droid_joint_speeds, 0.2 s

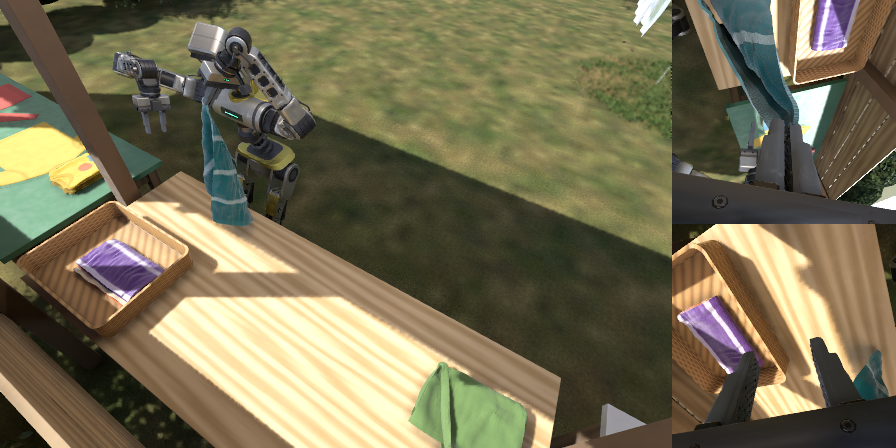R joints 124 43 -83 114 110 -95 -3, 376 -125 1175, 29 10 -95, -94 23 -26, 45. L joints 135 45 -68 76 126 -111 -49, 362 199 1394, 29 -49 -82, 89 -18 42, 3. Torso joints 403. Base. Camera 977 999 1936, -58 -31 -75, -53 85 6

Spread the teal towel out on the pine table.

[0.00, 0.00, 0.00, 0.00, 0.00, 0.00, 0.00, 0.59, 0.00, 0.00, 0.00, 0.00, 0.00, 0.00, 0.00, 0.97, 0.000, 0.000, 0.000, 0.00]
